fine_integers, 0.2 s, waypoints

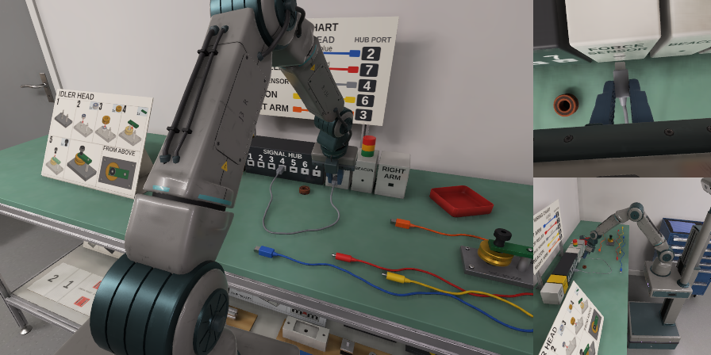R 676 -108 53, 43 -3 -90, -7 -100 0, 16. Base. Camera -127 -187 468, 84 30 -46, 32 -95 -2
67645,-10835,5262,30506,-1012,6831,1593,0,0,0

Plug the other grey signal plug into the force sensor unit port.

68251,-10822,5250,30501,-1010,6843,0,4,0,-2
